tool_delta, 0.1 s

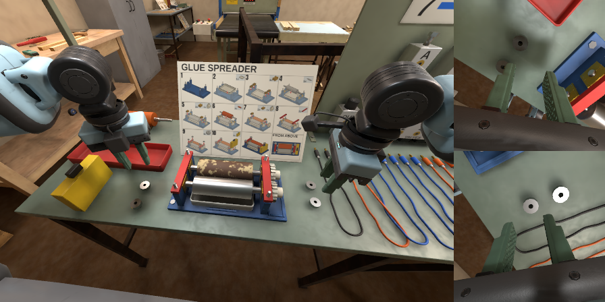R 230 315 212, 1 100 1, 29 -1 96, 33. L -223 308 264, -1 100 0, 94 0 33, 33. Base. Head 6 46. Camera 431, 0 72 70, 100 0 0

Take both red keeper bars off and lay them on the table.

R537498484500499550500 L485546488500499521500
